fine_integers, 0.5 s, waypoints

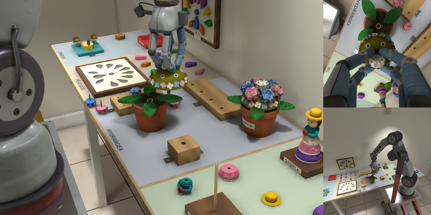R 668 265 205, -1 -1 -100, 81 59 -1, 8, tips 19 -12 146, 18 12 146, -18 12 146, -18 -13 146. Base. Camera 304 -577 585, 33 81 -48, 92 -39 -4
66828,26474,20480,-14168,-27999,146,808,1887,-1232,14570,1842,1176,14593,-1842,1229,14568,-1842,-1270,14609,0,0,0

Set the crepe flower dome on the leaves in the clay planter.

66962,27390,21037,-14162,-27969,92,0,1865,-820,14409,1842,532,14339,-1842,586,14311,-1842,-557,14313,-13,10,0
